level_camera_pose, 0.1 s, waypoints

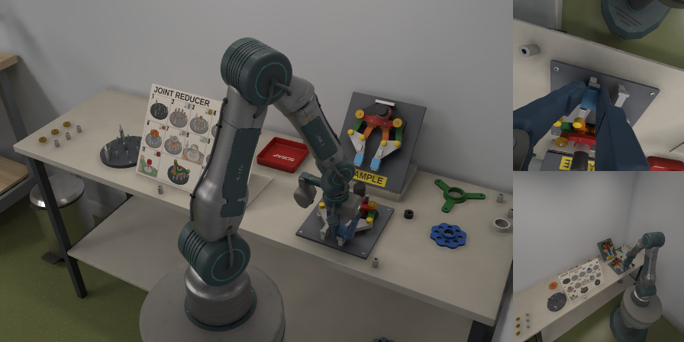R 172 1014 1102, 9 98 16, -85 -1 52, 23. Base. Camera 1911, -3 59 81, 100 5 0
R543754526509598516415499552023 B500500500

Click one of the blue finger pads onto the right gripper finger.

R544752526498600498414499551000 B500501500
